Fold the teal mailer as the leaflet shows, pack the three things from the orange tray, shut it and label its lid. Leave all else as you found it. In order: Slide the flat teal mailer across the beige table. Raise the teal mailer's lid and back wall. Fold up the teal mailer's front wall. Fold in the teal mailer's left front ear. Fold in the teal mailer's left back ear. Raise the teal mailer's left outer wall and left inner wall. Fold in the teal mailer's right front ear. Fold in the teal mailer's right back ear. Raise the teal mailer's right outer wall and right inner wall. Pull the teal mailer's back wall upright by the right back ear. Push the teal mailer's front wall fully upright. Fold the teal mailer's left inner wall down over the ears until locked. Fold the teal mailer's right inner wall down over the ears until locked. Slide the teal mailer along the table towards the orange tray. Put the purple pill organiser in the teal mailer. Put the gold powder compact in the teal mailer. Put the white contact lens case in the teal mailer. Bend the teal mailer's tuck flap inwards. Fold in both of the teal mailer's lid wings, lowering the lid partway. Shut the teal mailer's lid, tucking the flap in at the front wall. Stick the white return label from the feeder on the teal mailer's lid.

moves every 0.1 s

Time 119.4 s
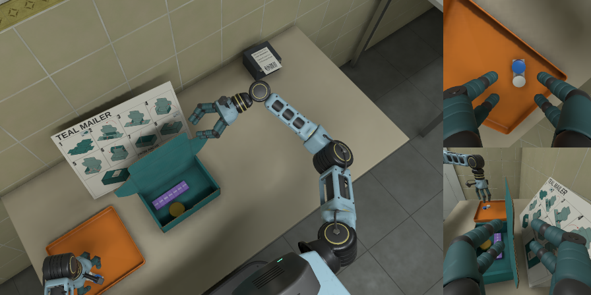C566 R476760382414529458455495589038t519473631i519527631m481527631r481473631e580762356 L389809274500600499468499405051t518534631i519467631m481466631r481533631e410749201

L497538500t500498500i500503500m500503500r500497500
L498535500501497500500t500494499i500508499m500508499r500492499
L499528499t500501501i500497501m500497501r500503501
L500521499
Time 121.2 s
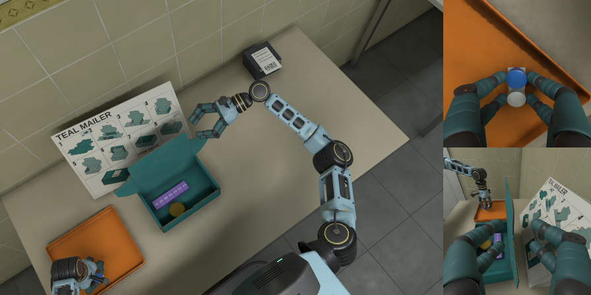C566 R476760382414529458455495589038t519473631i519527631m481527631r481473631e580762356 L388823274500600500471500404025t518520632i519478632m481478632r481520632e410752202

Lt500493497i500512496m500510497r500490496
Lt500489496i500517494m500515495r500485494
Lm500515495
hold
hold
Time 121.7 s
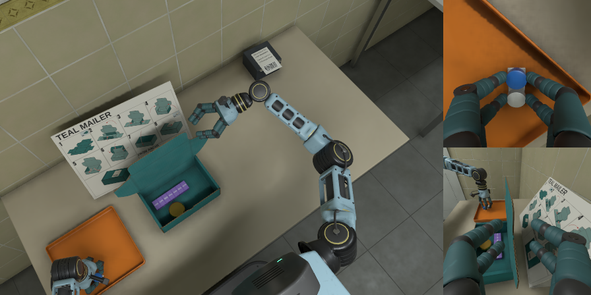C566 R476760382414529458455495589038t519473631i519527631m481527631r481473631e580762356 L388823274500600500471500404022t518518631i519480631m481479631r481519631e410752202

L500481499
L500462499
L503450502e499486499
L508450507500502500500
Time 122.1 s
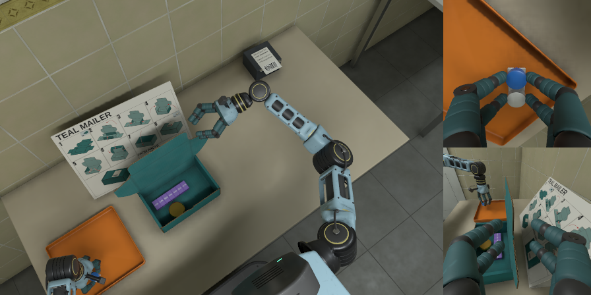C566 R476760382414529458455495589038t519473631i519527631m481527631r481473631e580762356 L388815274500600500471500404022t518518631i519480631m481479631r481519631e410750201

L519462519499505500500
L530475531499507500500
L541485544500510500500
L549488553500512500500
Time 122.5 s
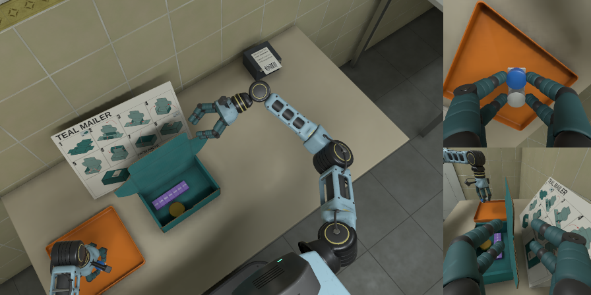C566 R476760382414529458455495589038t519473631i519527631m481527631r481473631e580762355 L397802285500600500464500407022t518518631i519480631m481479631r481519631e408748209

L552487556500513500500
L553487556500513500500
L554488554501513500500e506497560
L556491551501513499500
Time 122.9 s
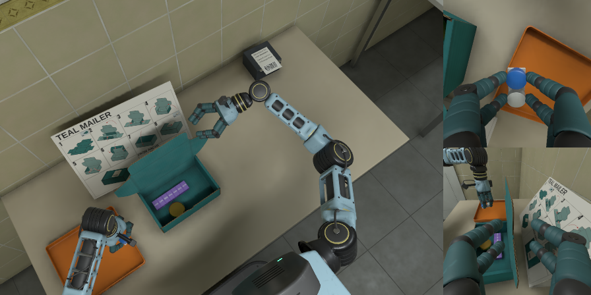C566 R476760382414529458455495589038t519473631i519527631m481527631r481473631e580762355 L416798305499600499449499414022t518518631i519480631m481479631r481519631e408749230

L560495546501513499500
L563499543501513500500
L564500541501513500500
L564500541501513500500e529499554
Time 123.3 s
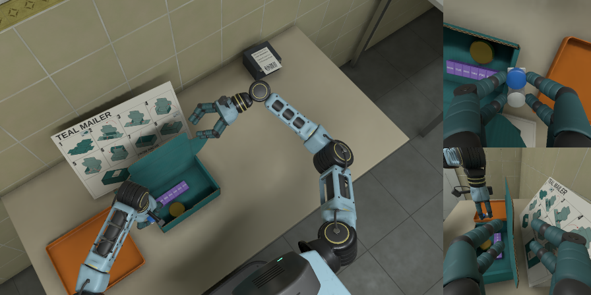C566 R476760382414529458455495589038t519473631i519527631m481527631r481473631e580762355 L438797322499600499436499423022t518518631i519480631m481479631r481519631e414749250

L565500541501513499500e535497554
L565499541501513499500
L561499539501513499500
L554502535501511500500
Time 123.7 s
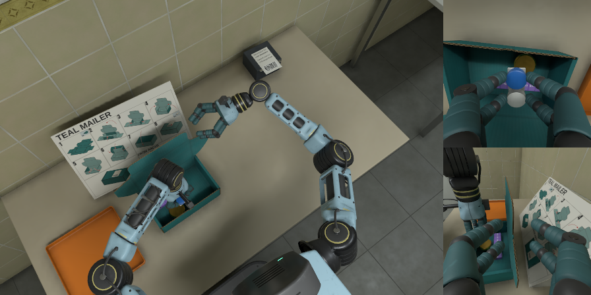C566 R476760382414529458455495589038t519473631i519527631m481527631r481473631e580762355 L458797336500600499426499433022t518518631i519480631m481479631r481519631e428748269

L542514526501509500500
L529530518501506500500
L513546508
L502555501e506523501
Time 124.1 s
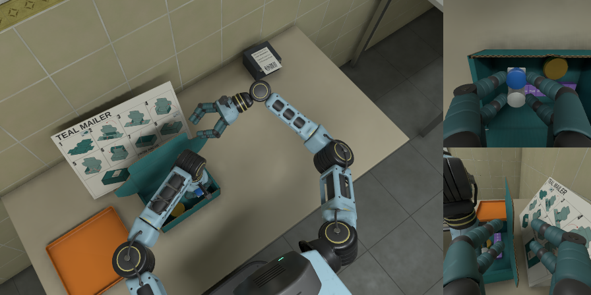C566 R476760382414529458455495589038t519473631i519527631m481527631r481473631e580762355 L473806346499600499419499442022t518518631i519480631m481479631r481519631e439752278

L497549498
L497537498
L498525498
L499519498
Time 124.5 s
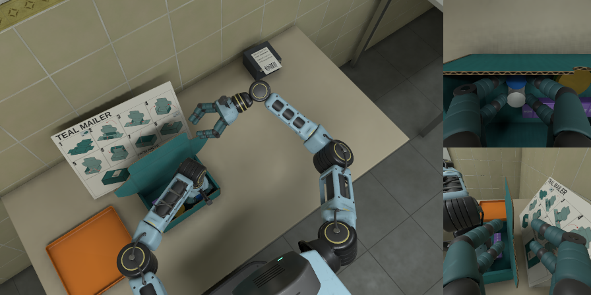C566 R476760382414529458455495589038t519473631i519527631m481527631r481473631e580762355 L472820346500600499419499442022t518518631i519480631m481479631r481519631e440758277

L499511498
hold
L500501499
hold
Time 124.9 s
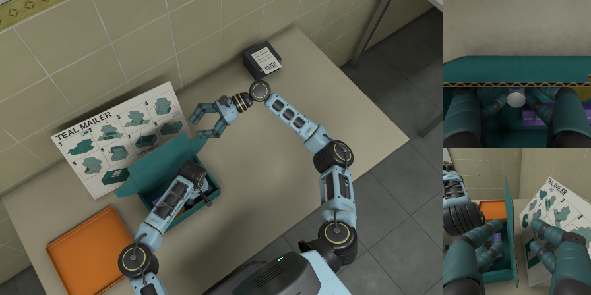C566 R476760382414529458455495589038t519473631i519527631m481527631r481473631e580762355 L472824346499600499419499442022t518518631i519480631m481479631r481519631e440759277

hold
Lt500493498i500513496m500512496r500489497
Lt500498499i500504499m500504499r500496499
Lt500501500i500499500m500499500r500501500
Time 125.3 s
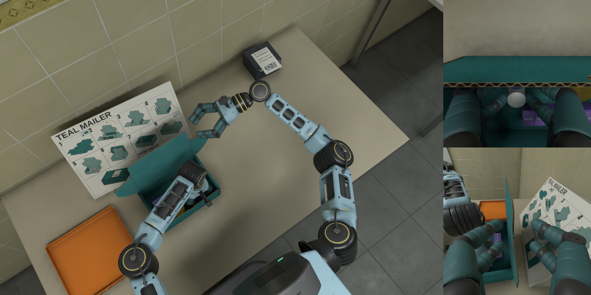C566 R476760382414529458455495589038t519473631i519527631m481527631r481473631e580762355 L472824346500600500419499442024t518519631i519479631m481479631r481520631e440759277

Lt500503500i500497500m500497500r500503500
Lt500504500i500495500m500495500r500505500
Lt500507500i500493500m500493500r500507500
Li500496500m500496500r500505500
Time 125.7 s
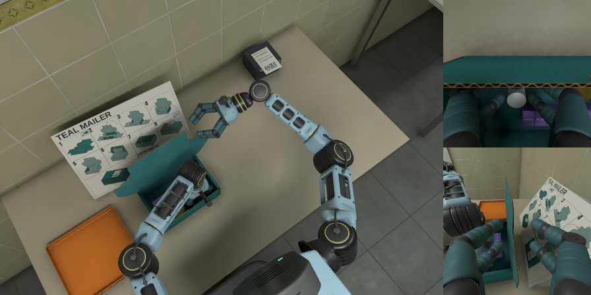C566 R476760382414529458455495589038t519473631i519527631m481527631r481473631e580762355 L472824346500600499419499442035t518525631i519474631m481473631r481526631e440759277

Lt500503500m500499500
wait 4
L499499497
hold
hold
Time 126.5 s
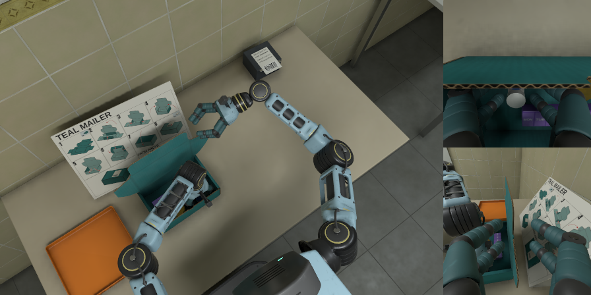C566 R476760382414529458455495589038t519473631i519527631m481527631r481473631e580762356 L472824345500600500419499442038t518527631i519473631m481473631r481527631e439759277

hold
hold
R488499490t500506500i500495500m500495500r500505500 L500481499
R476499481 L500462499
